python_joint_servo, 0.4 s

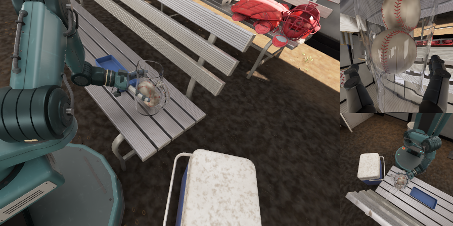R joints 14 -72 60 117 -91 72 86, 523 79 493, 82 -48 -32, 50 87 -3, 106, tips 0 -79 112, 10 72 118, -10 72 118. Torso joints 285. Camera 247 -320 982, 43 40 -81, 76 -64 8
arm.servo_j([0.251, -1.254, 1.050, 2.050, -1.590, 1.249, 1.493])
arm.gripper.move(0.106)
arm.move_thumb(0.000, -0.079, 0.112)
arm.move_index(0.010, 0.072, 0.118)
arm.move_middle(-0.010, 0.072, 0.118)
torso.move(0.285)

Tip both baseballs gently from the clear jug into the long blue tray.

arm.servo_j([0.263, -1.245, 1.057, 2.040, -1.616, 1.247, 1.491])
arm.move_thumb(0.000, -0.070, 0.118)
arm.move_index(0.010, 0.067, 0.121)
arm.move_middle(-0.010, 0.067, 0.121)
